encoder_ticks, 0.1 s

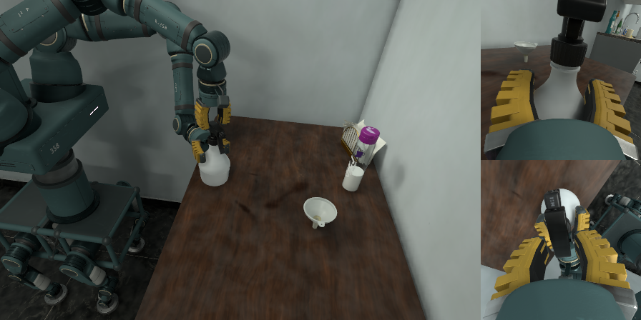R joints -52 75 -73 80 52 69 -146, 622 -35 208, 0 0 -100, -78 -62 0, 34. L joints 15 73 15 102 122 63 -17, 622 -35 101, 66 -75 5, -75 -67 0, 58. Torso joints 117. Camera 774 -708 642, -8 77 -64, 99 14 4
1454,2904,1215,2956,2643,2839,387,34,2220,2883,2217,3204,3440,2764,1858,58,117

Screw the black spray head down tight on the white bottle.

1458,2918,1217,2957,2657,2831,382,32,2221,2888,2215,3200,3440,2760,1861,48,115
